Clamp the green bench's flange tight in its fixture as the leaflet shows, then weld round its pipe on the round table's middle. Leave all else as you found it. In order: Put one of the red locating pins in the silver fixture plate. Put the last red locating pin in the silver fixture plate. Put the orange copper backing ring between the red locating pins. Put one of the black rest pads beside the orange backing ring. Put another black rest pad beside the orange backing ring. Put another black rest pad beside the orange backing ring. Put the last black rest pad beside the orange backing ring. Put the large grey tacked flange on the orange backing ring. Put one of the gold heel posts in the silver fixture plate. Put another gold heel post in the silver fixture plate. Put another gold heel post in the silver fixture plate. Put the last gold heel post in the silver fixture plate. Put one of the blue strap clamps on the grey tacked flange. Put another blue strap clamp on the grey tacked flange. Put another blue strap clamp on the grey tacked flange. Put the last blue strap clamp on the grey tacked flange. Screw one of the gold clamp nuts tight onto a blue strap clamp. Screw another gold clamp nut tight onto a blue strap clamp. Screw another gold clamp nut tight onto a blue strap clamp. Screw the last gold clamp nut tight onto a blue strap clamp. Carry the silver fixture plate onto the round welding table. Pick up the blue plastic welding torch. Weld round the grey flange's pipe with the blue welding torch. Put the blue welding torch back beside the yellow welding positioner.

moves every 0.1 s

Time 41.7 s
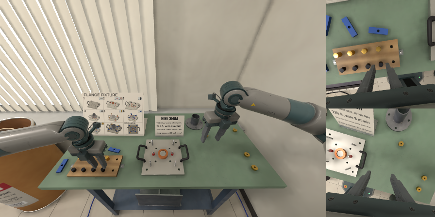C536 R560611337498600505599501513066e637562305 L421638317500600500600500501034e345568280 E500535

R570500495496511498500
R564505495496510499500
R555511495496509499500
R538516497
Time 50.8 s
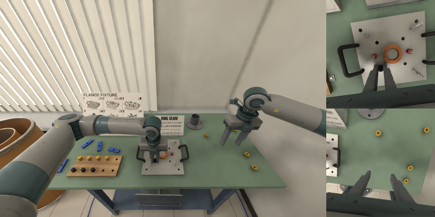C536 R583618336500600500600500500066e651564286 L488648330500600500600500501016e403581329 E500535

L499499499500500500509
hold
hold
hold
L499500499
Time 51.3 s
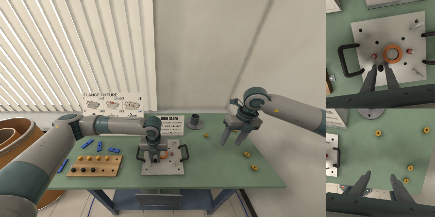C536 R583618336500600500600500500066e651564286 L488648330500600500600500501025e403581329 E500535

L499499499
L499491499
L499480499
L499465499
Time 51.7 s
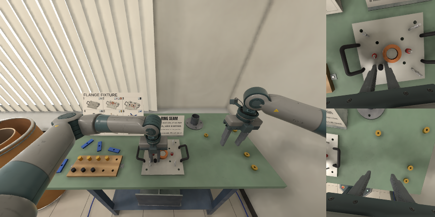C536 R583618336500600500600500500066e651564286 L488645330500600500600500501025e403580329 E500535

L496457498
L485460496
L470469494
L453482492
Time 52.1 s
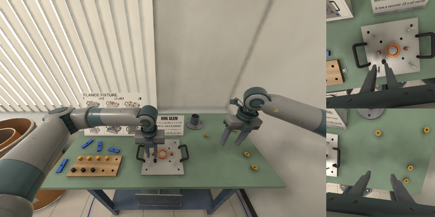C536 R583618336500600500600500500066e650564286 L482633329500600500600500501025e399573329 E500535

L442491490500500500503
L434497489
L432499488
L431499488
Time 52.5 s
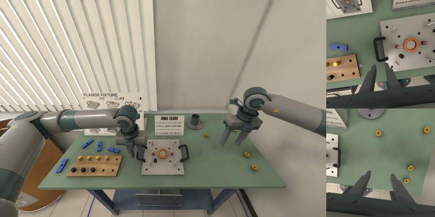C536 R583617336500600500600500500066e651564286 L463632326500600501600500501028e381571320 E500535

L431499488500500500503e437492451
L431499488e440491447
L430500488500500500503e442489442
L431500488
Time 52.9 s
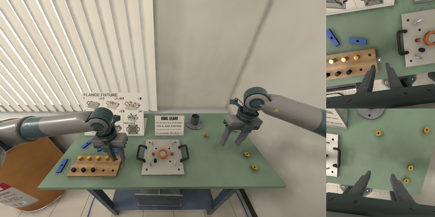C536 R583618336500600500600500500066e651564286 L441632322501600501600499500034e361569303 E500535

L431500488
L431499488
L434500489
L440505490
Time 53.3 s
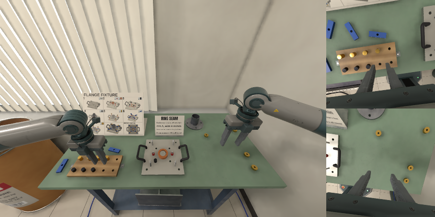C536 R583617336500600500600500500066e651564286 L419632319501600500600499500034e345565282 E500535

L450511491
L466517494
L480518496
L492513498
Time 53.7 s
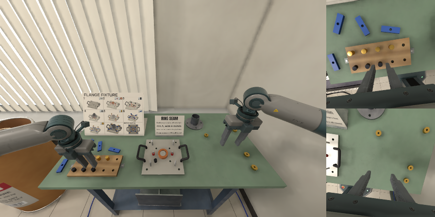C536 R583617336500600500600500500066e651564286 L409637317501600500600499500034e339565268 E500535

L497507499
hold
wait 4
L501499499
L502499499
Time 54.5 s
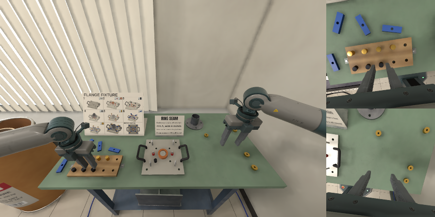C536 R583617336500600500600500500066e651564286 L408638317500600500600500501034e339565268 E500535

hold
hold
hold
L500501499500500501496
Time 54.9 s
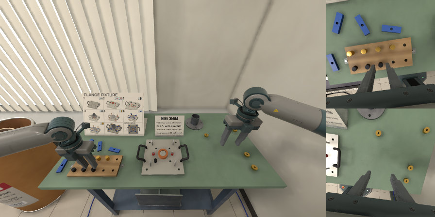C536 R583617336500600500600500500066e651564286 L409638317500600500600500501034e339566268 E500535

L500509499
L501519499500500500494
L501524499
L501523499500500500500
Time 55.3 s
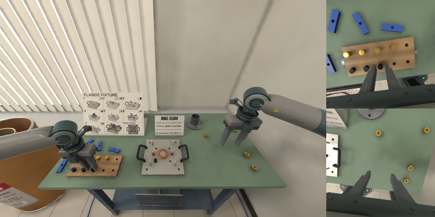C536 R583617336500600500600500500066e651564286 L409644317500600500600500501027e339567269 E500535

L500516498
hold
hold
L501500499500500500496
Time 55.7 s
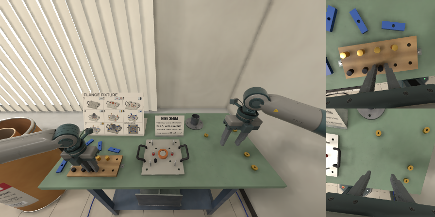C536 R583617336500600500600500500066e651564286 L409647317500600500600500501026e340569269 E500535

hold
L500499499500500500477
L500499500
hold
hold
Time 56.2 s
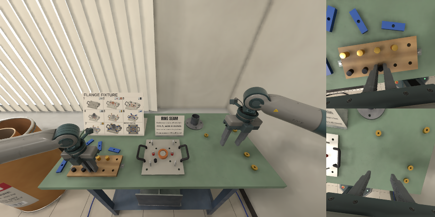C536 R583617336500600500600500500066e651564286 L409647317500600500600500501016e340569269 E500535

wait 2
L500497499
L500492499
L500484499
L500473499
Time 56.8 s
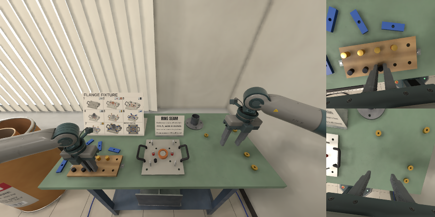C536 R583617336500600500600500500066e651564286 L409645317500600500600500501016e340568269 E500535

L501463499e499485502
L505451501
L512444503
L525445509
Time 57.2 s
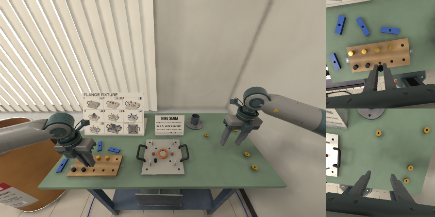C536 R583617336500600500600500500066e651564286 L410632318500600500600500501016e340563270 E500535

L539453515
L552468521
L560482524
L564492525e545499568
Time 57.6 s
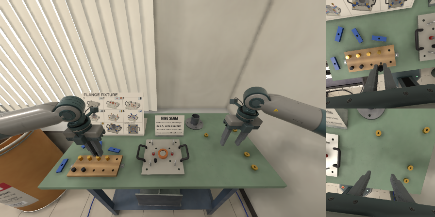C536 R583617336500600500600500500066e651564286 L424620324500600500600500501016e348561287 E500535

L566497525
L566498526
L566499526
L566499526
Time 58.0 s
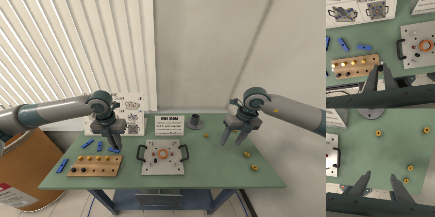C536 R583618336500600500600500500066e651564286 L445619332499600499600501501016e365561308 E500535

L565499526
L565499526
L565500526
L565504525
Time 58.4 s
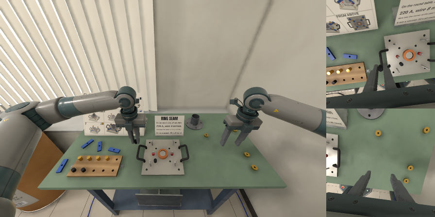C536 R583618336500600500600500500066e651564286 L465619341499600499600501501016e384562322 E500535

L562511524e559506529
L554525521e552514522
L544539518e542521515
L529551511
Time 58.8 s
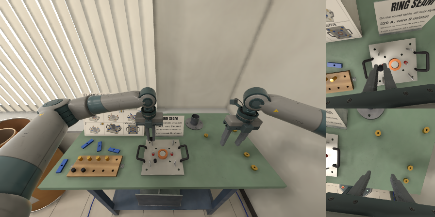C536 R583618336500600500600500500066e650564286 L484626348499600499600501501016e401565331 E500535

L516555506
L506548502
L500536500
L499521499
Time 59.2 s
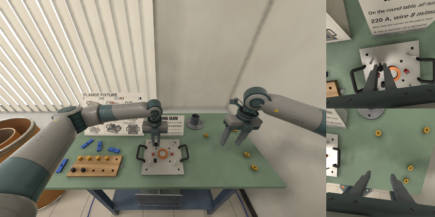C536 R583617335500600500600500500066e651564286 L488641350499600500600501501016e406574331 E500535

L499510499
L499503499
hold
hold
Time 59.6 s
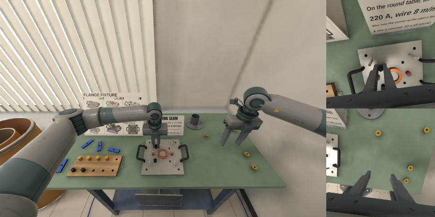C536 R583617336500600500600500500066e651564286 L488644350500600500600500501016e405576331 E500535

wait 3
L498499499
L497499499
hold
hold
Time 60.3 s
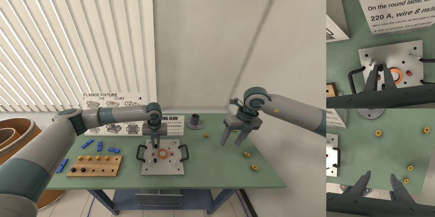C536 R583617336500600500600500500066e651564286 L487644350500600500600500501016e405576330 E500535

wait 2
L499500499
L499502499
L499504499
L499505499
